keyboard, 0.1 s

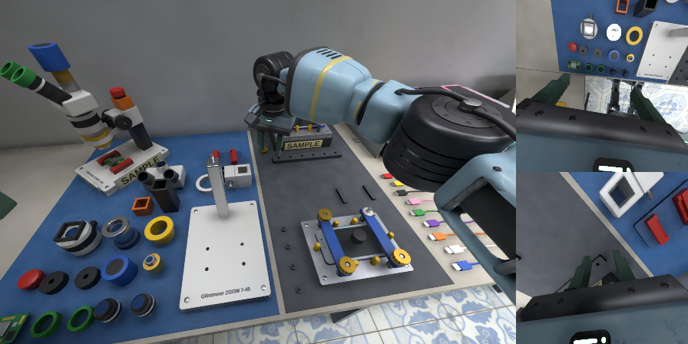R 34 348 438, -1 100 -1, -93 -1 37, 40. L -305 148 103, -1 100 1, 100 1 3, 110. Base. Camera 412, 0 71 71, 100 0 0

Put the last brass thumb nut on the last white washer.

R> f1
